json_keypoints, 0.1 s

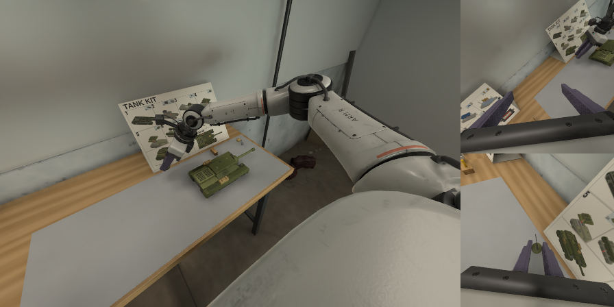R 626 -87 81, 36 46 -81, 80 -60 2, 26. L 466 295 351, 71 -23 -66, -50 -83 -25, 128. Base. Camera 138 -49 512, 61 -43 -67, -58 -81 0
{"right": {"points": [582.6, -142.5, 178.1, 607.7, -73.2, 80.6, 644.7, -100.9, 81.4]}, "left": {"points": [380.2, 322.6, 430.8, 428.5, 233.6, 332.7, 502.9, 356.1, 369.9]}, "base": [0.0, 0.0, 0.000]}

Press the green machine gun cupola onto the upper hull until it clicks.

{"right": {"points": [560.3, -144.9, 186.2, 604.6, -87.8, 88.9, 626.2, -114.4, 89.2]}, "left": {"points": [380.5, 322.9, 431.0, 428.9, 234.0, 332.9, 503.2, 356.5, 370.1]}, "base": [0.1, 0.0, 0.000]}
